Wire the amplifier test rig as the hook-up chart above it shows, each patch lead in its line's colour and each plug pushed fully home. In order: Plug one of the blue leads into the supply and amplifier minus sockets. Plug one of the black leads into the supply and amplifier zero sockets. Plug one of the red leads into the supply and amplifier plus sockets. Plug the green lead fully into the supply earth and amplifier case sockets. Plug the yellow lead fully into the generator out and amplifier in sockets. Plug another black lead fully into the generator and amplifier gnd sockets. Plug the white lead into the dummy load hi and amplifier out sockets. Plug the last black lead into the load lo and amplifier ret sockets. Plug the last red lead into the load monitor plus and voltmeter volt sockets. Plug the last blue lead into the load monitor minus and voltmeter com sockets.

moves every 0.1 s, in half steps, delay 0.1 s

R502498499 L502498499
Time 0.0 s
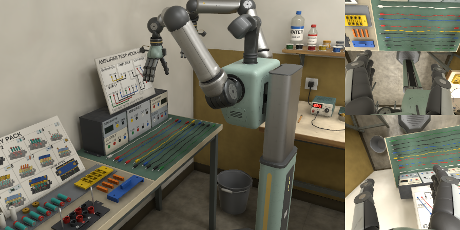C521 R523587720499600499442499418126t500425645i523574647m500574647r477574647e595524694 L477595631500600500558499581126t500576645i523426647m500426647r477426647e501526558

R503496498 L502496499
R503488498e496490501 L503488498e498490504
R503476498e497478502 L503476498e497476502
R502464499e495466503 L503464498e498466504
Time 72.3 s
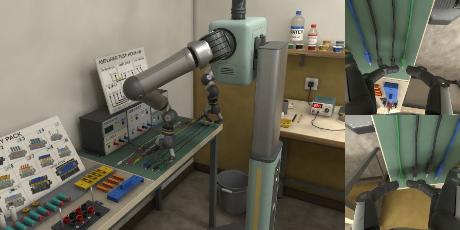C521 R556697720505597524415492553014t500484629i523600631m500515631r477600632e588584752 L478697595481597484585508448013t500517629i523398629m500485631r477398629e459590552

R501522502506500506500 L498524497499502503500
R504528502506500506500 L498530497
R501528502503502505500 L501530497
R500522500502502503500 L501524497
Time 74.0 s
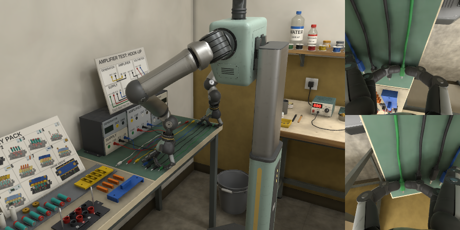C521 R556705720501596528416485553007t500486628i523596635m500511628r477596635e589587750 L478705594480597484585509447007t500513627i523399631m500489630r477401632e461594553

Rt500504498i500495503r500496503 Li500507505r500506505
Li500508506r500506505
Lr500506505
Ri500497502m500495498r500499500 Lr500507505
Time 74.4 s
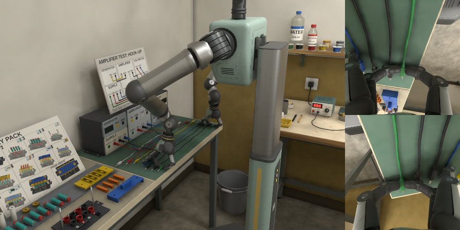C521 R555705721500596529416484553006t500487628i523592638m500511628r477589640e589587750 L478705595479597484585510448006t500513627i523404635m500490630r477405636e461594553

hold
hold
hold
R497484502 L497482502499502498500i500506504
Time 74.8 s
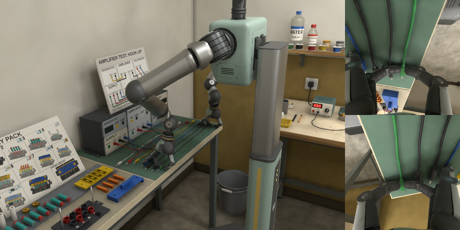C521 R555705721500596529416484553006t500487628i523591638m500511628r477584643e589587750 L477704595479597485585510448006t500513628i523405636m500490630r477407637e461594553

R484464504498498497500t500509496i500499501m500488494r500507496e485482506 L489462509499510498500t500491496i500504503m500515492r500502502e487472505
R459444505499484498500t500515491m500479486e477472508 L473446525503530498500t500485491m500523483
R435434502501470502500t500512493i500503498m500483490r500505497e473470509 L455440539507550501500t500486492i500502501m500522485r500501500
R409444494499460503500t500508496i500500499m500487494r500502499e458476503 L442448549510560501500t500489494m500518488
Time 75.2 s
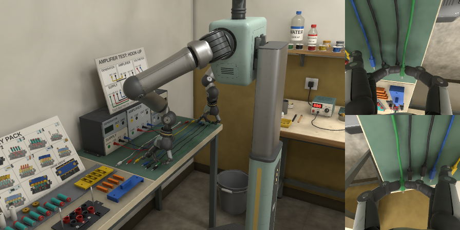C521 R547694722497596528411485543006t500487628i523589640m500511629r477588641e586582752 L471694600476597492571512431005t500513628i523410639m500490630r477411640e457585550

R391460486499454503500i500499500e443486497 L436460557511562503500t500487493m500521486
R380476483499452503500t500508495i500498501e433492492 L428474564513564502500t500486491i500504502m500524483
R379486481499452503500i500494503e431494488 L424484566513566502500t500484489i500505503m500526480r500496498
R378488479498452505500t500511494m500485491e437494485 L425488566513566502500t500483488i500505503m500528477
